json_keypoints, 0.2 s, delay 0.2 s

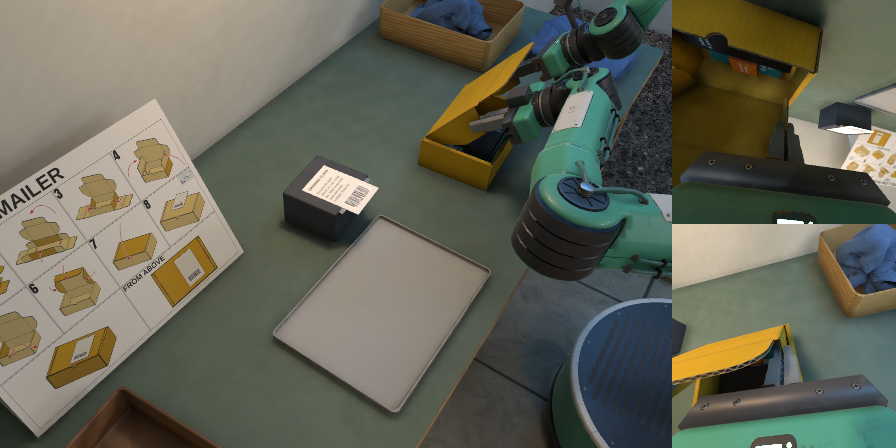R 629 -29 139, 74 4 -67, 0 -100 -5, 2. L 616 159 136, 81 8 -58, -14 99 -6, 2. Base. Camera 335 1044 838, 37 -56 -74, -82 -57 1
{"right": {"points": [539.8, -33.6, 219.1, 629.1, -18.3, 139.6, 629.1, -40.3, 138.5]}, "left": {"points": [519.5, 148.7, 206.3, 614.9, 169.4, 135.7, 618.0, 147.6, 136.9]}, "base": [0.0, 0.0, 0.000]}

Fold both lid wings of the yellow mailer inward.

{"right": {"points": [511.1, -37.5, 173.6, 615.0, -19.2, 115.3, 615.9, -42.2, 114.2]}, "left": {"points": [493.3, 147.1, 160.5, 602.2, 168.3, 113.3, 604.6, 145.5, 114.2]}, "base": [0.0, 0.1, 0.000]}
